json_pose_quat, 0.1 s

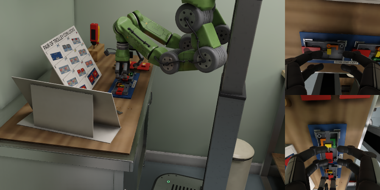R 418 -111 76, -2 20 -98, -99 -16 -2, 21, tips 18 -19 130, 18 19 131, -18 19 131, -18 -18 131. L 408 56 72, -3 -1 -100, 19 -98 0, 45, tips 18 31 131, 18 -30 131, -18 -30 131, -18 29 130. Base. Camera -38 1408 621, 22 -88 -41, -96 -27 6
{"right": {"position": [0.418, -0.111, 0.076], "rotation": [0.073, -0.757, 0.645, 0.073], "gripper": 0.021, "thumb": [0.018, -0.019, 0.130], "index": [0.018, 0.019, 0.131], "middle": [-0.018, 0.019, 0.131], "ring": [-0.018, -0.018, 0.131]}, "left": {"position": [0.408, 0.056, 0.072], "rotation": [0.003, 0.995, 0.093, -0.018], "gripper": 0.045, "thumb": [0.018, 0.031, 0.131], "index": [0.018, -0.030, 0.131], "middle": [-0.018, -0.030, 0.131], "ring": [-0.018, 0.029, 0.130]}, "base": [0.000, 0.000, 0.000]}

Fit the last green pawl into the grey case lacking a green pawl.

{"right": {"position": [0.432, -0.111, 0.075], "rotation": [0.075, -0.740, 0.664, 0.071], "gripper": 0.023, "thumb": [0.018, -0.020, 0.130], "index": [0.018, 0.020, 0.131], "ring": [-0.018, -0.020, 0.131]}, "left": {"position": [0.411, 0.061, 0.073], "rotation": [0.003, 0.993, 0.115, -0.018], "thumb": [0.018, 0.030, 0.131], "middle": [-0.018, -0.029, 0.130]}}
